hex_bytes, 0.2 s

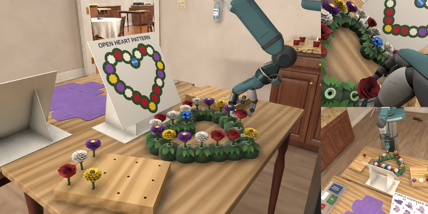R 289 395 919, 0 100 0, -90 0 43, 26, tips 15 17 124, 15 73 125, 7 44 66. Camera 506, 0 38 93, 100 1 0

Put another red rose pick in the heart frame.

7FC8058C7800800800E24800800800800800800800800800
